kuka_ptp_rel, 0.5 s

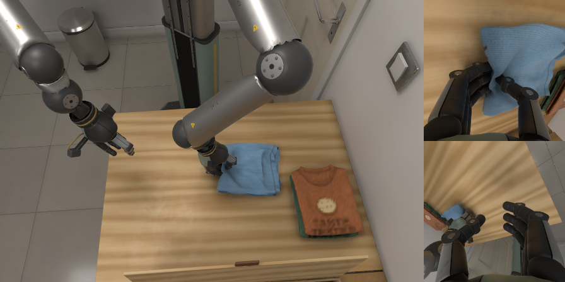R joints 89 -13 -113 68 -53 15 -99, 467 209 204, -11 26 -96, 6 -96 -27, 32, tips 0 -26 145, 23 24 146, 0 24 147, -23 24 146. L joints 63 59 -117 101 -62 -28 76, 291 432 23, -18 27 -94, -50 80 33, 4, tips 0 10 143, 23 -10 145, 0 -11 146, -23 -9 146. Torso joints 928. Base. Camera 616 627 925, -37 -28 -88, -57 82 -2

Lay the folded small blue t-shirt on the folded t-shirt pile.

R: GRIP(32.0)
L: PTP_REL {A1 2.37, A2 3.90, A3 1.10, A4 4.86, A5 -2.47, A6 0.01, A7 0.26}
L: GRIP(0.0)
L: SET_thumb({thumb_x 0.0, thumb_y -1.3, thumb_z 0.1})
L: SET_index({index_x 0.0, index_y 0.1, index_z 1.0})
